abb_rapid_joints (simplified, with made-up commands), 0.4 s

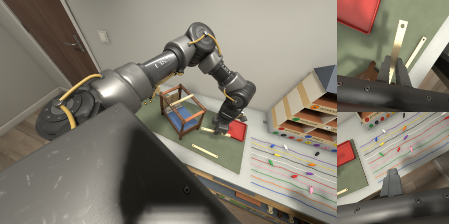R joints 117 55 -126 138 -58 -32 -20, 488 -321 1095, 57 6 -82, 9 -100 -1, 0. L joints 95 8 -123 93 -57 3 -67, 510 97 934, 0 0 -100, -87 -49 0, 13. Torso joints 842. Base. Head 46 53. Camera 102 53 1530, 42 43 -80, 72 -69 0
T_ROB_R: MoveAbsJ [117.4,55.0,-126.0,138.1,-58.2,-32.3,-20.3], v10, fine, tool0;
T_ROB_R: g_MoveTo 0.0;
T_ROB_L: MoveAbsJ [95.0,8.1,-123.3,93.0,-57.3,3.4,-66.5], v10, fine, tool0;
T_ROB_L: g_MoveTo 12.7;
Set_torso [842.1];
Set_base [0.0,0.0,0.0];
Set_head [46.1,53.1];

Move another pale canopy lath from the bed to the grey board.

T_ROB_R: MoveAbsJ [116.9,54.9,-126.1,138.0,-57.9,-32.9,-20.5], v10, fine, tool0;
T_ROB_R: g_MoveTo 0.2;
T_ROB_L: MoveAbsJ [84.3,1.2,-128.5,74.8,-50.9,3.6,-85.6], v300, fine, tool0;
T_ROB_L: g_MoveTo 0.0;
Set_torso [845.4];
